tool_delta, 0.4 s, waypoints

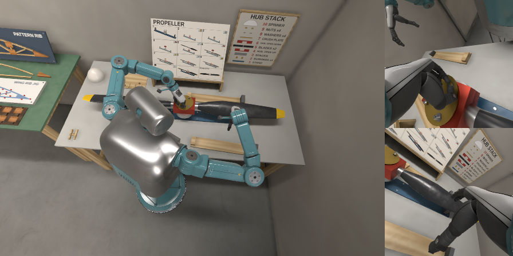R 267 906 549, 0 100 0, 31 0 95, 96, tips 15 -22 118, 21 115 118, 4 117 120. L -42 1026 722, 0 100 2, -80 -1 60, 3, tips 17 -33 106, 19 -57 107, 7 -45 63. Base. Camera 1199, 4 88 47, 100 -4 0

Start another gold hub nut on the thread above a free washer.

R499500501500500500500t500500500 L503498501501500601498t500492496i502508495m500500500 B500500500
